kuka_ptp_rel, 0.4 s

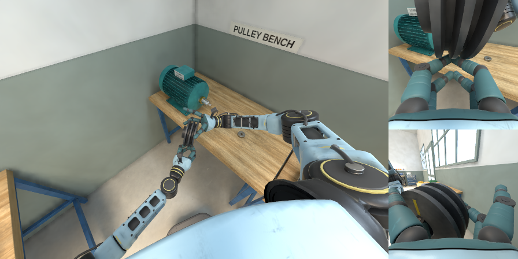R joints 57 51 -96 69 19 73 135, 504 -148 1136, 14 97 20, 99 -14 0, 112, tips 19 -94 113, 19 80 125, -19 16 130, -19 -27 130. L joints 9 11 -62 87 102 17 4, 449 -138 1018, 73 -67 -14, -68 -73 1, 0, tips 18 2 129, 19 -7 130, -19 -5 130, -19 5 130. Torso joints 903. Base. Head -22 52. Camera 133 -32 1595, 56 -23 -79, -38 -93 0

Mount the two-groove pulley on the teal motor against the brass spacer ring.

R: PTP_REL {A1 0.00, A2 0.08, A3 0.00, A4 0.17, A5 -0.01, A6 -0.08, A7 -0.05}
L: PTP_REL {A1 -0.05, A2 0.05, A3 -0.01, A4 0.10, A5 0.00, A6 0.03, A7 -0.03}
L: GRIP(0.1)
SET_base({forward 14.4, left 2.0, turn_left -0.70})
